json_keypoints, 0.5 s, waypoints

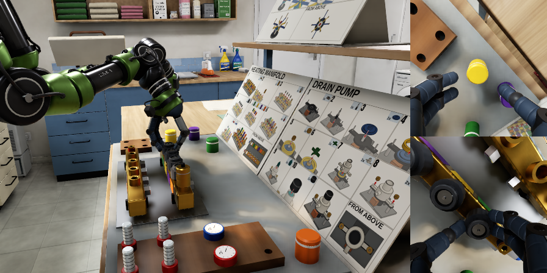R 509 94 89, 0 1 -100, -80 60 1, 28, tips 0 -24 144, 12 21 146, -12 22 146. L 554 359 108, 0 0 -100, 76 65 0, 54, tips 0 36 145, 12 -35 146, -12 -35 146. Base. Camera 404 -755 377, 23 93 -30, 97 -25 -2
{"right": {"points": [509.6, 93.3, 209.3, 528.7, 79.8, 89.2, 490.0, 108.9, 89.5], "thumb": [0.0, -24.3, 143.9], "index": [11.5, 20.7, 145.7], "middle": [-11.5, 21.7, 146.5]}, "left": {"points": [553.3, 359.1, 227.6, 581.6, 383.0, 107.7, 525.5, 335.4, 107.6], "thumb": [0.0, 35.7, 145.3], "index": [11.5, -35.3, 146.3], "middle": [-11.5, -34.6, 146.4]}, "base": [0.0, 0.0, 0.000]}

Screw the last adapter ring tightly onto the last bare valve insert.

{"right": {"points": [510.1, 94.0, 210.3, 520.7, 81.0, 90.3, 499.9, 106.1, 90.2], "thumb": [0.0, -6.5, 137.6], "index": [11.5, 5.7, 140.7], "middle": [-11.5, 3.0, 139.5]}, "left": {"points": [553.4, 359.3, 227.4, 581.9, 383.2, 107.4, 525.6, 335.6, 107.3], "thumb": [0.0, 35.2, 145.0], "index": [11.5, -35.4, 146.2], "middle": [-11.5, -34.6, 146.5]}, "base": [0.2, 0.1, 0.001]}
